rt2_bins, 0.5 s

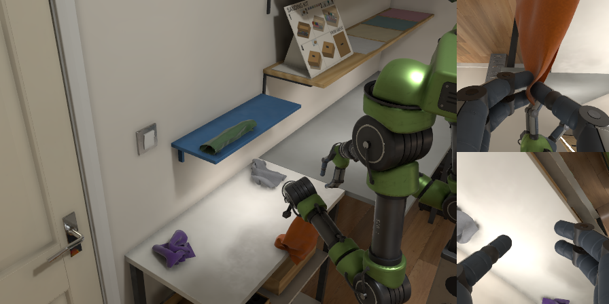R 432 -250 172, 31 6 -95, -82 53 -23, 44, tips 0 -31 145, 12 30 146, -12 30 146. L 386 -52 190, -8 -71 -70, 99 -11 0, 0, tips 0 6 143, 12 -8 145, -12 -7 145. Camera -189 1071 1093, 55 -67 -50, -76 -64 1

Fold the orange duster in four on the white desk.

0 127 128 125 125 128 127 165 128 128 128 128 128 128 128 128 128 129 127 124 128 128 128 255 128 128 128 128 128 128 128 128 128
